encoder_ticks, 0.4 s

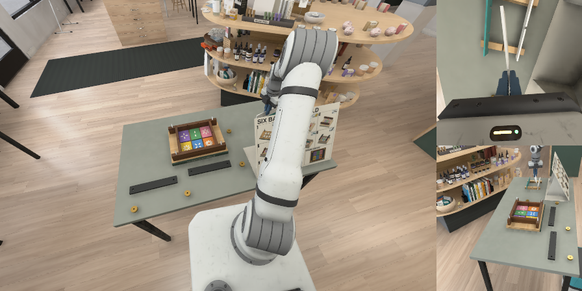R joints 24 40 89 0 50 45, 609 -240 966, 1 0 -100, -93 -36 -1, 3. Torso joints 540. Base. Camera -4 137 1563, 59 -11 -80, -18 -98 0
2317,2503,3061,2048,2622,2561,3,540,0,0,2048

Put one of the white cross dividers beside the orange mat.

2211,2416,3221,2044,2553,2411,0,540,0,0,2048
